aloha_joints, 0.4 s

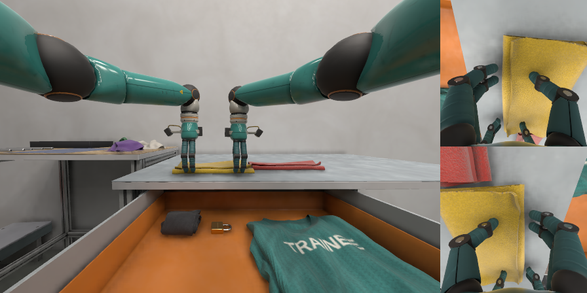R joints 119 26 -62 36 78 -94 -148, 693 -60 182, 5 1 -100, -100 -5 -5, 51, tips 0 -35 145, 12 33 147, -12 34 147. L joints 116 35 -64 48 -99 95 41, 685 102 185, 5 -1 -100, 100 6 5, 52, tips 0 35 145, 12 -34 146, -12 -34 147. Torso joints 331. Base. Head 0 3. Camera 180 0 276, 100 0 -5, 0 -100 0
[2.025, 0.614, -1.108, 0.838, -1.731, 1.651, 0.708, 0.41, 0.000, 0.035, 0.145, 0.012, -0.034, 0.146, -0.012, -0.034, 0.147, 2.070, 0.459, -1.088, 0.633, 1.363, -1.637, -2.585, 0.41, 0.000, -0.035, 0.145, 0.012, 0.033, 0.147, -0.012, 0.034, 0.147, 0.331, 0.000, 0.000, 0.000, 0.001, 0.050]

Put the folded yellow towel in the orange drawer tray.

[2.020, 0.614, -1.109, 0.840, -1.733, 1.646, 0.710, 0.41, 0.000, 0.036, 0.146, 0.012, -0.034, 0.146, -0.012, -0.034, 0.146, 2.065, 0.460, -1.087, 0.636, 1.362, -1.634, -2.583, 0.41, 0.000, -0.034, 0.146, 0.012, 0.034, 0.147, -0.012, 0.034, 0.147, 0.331, 0.000, 0.000, 0.000, 0.002, 0.050]
